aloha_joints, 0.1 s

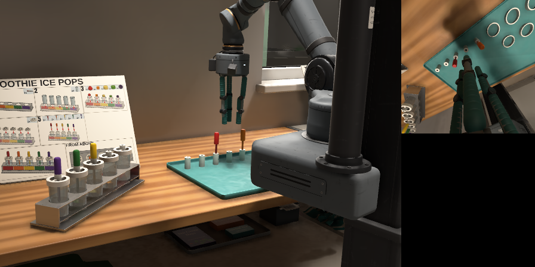R joints 48 -39 34 88 -19 69 -26, 562 -180 146, -1 1 -100, -4 -100 -1, 34. Torso joints 699. Base. Camera -497 865 445, 73 -64 -23, -65 -76 2
[0.837, -0.673, 0.593, 1.535, -0.323, 1.206, -0.460, 0.27, 0.699, 0.000, 0.000, 0.000]

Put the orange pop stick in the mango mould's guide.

[0.862, -0.607, 0.640, 1.474, -0.335, 1.217, -0.550, 0.27, 0.699, 0.000, 0.000, 0.000]
